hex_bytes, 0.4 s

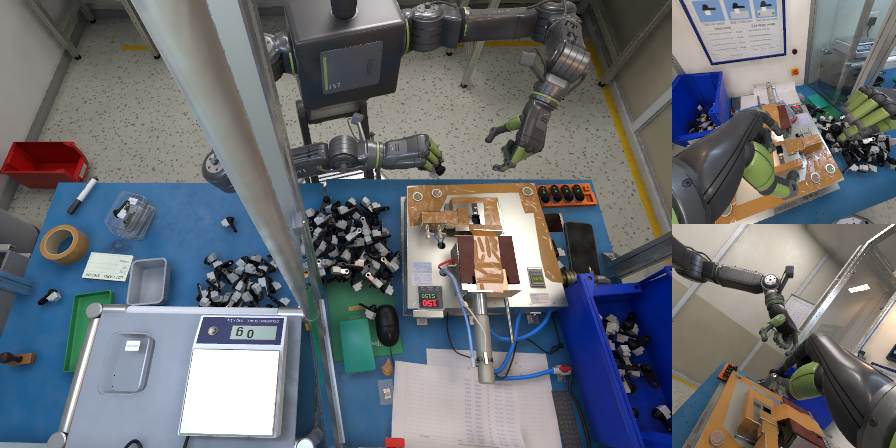R 210 748 498, 74 67 -1, 67 -74 0, 0, tips 15 38 124, 16 55 126, 6 45 64, -10 42 58, -22 41 52. L 333 729 500, -55 83 -4, -2 3 100, 41, tips 15 -9 116, 15 -85 117, 7 -44 74, -10 -40 66, -21 -39 60. Base. Camera 1014, -3 91 41, 100 3 0

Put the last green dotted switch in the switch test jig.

8458EE8D079D805816FF7800800800800800800800800800800800800800800800A2D7D696483594F81B93D800800800800800800800800800800800800800800800800800800
